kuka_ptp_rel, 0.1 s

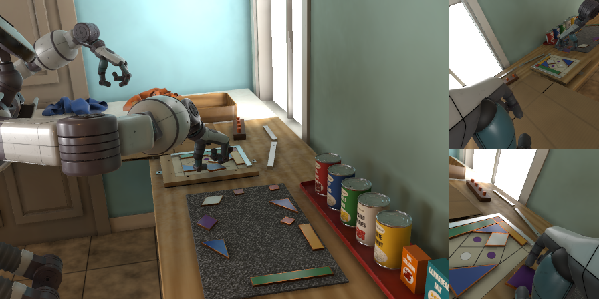R joints 138 54 -108 117 65 -47 59, 741 -122 50, -1 17 -99, 95 31 5, 25, tips 25 26 134, 25 89 136, 9 55 80. L joints 149 104 -87 127 109 -76 5, 480 441 222, -7 -16 -98, -91 41 0, 19, tips 25 -31 133, 25 -86 135, 9 -54 93. Torso joints 295. Camera 448 -1509 641, 22 91 -35, 97 -26 -6

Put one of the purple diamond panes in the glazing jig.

R: PTP_REL {A1 -0.16, A2 -2.76, A3 -0.04, A4 -1.81, A5 4.08, A6 2.48, A7 -6.42}
R: GRIP(9.9)
L: GRIP(18.6)
